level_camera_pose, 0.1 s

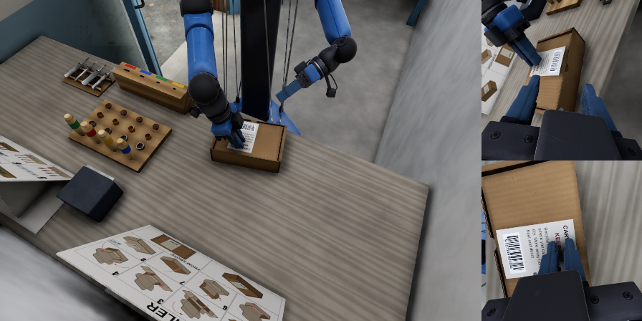R -13 684 471, 37 93 -7, -21 1 -98, 12. L 119 636 611, -80 47 -37, 9 71 70, 60. Base. Camera 770, -1 86 51, 100 1 0
R497671368537593493479501402012 L530659403420547463509571570060 B500500500

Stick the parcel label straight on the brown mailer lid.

R497670368534594495479502402012 L530659402420547463509571570060
